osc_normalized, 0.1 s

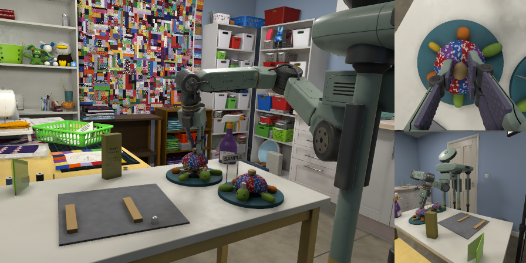R 676 170 117, 19 -28 -94, -83 -55 0, 20. Base. Camera -240 722 365, 84 -51 -18, -51 -86 5

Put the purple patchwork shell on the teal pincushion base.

[0.000, 0.000, -0.020, 0.000, 0.000, 0.000, 0.70, 0.000, 0.000, 0.000]
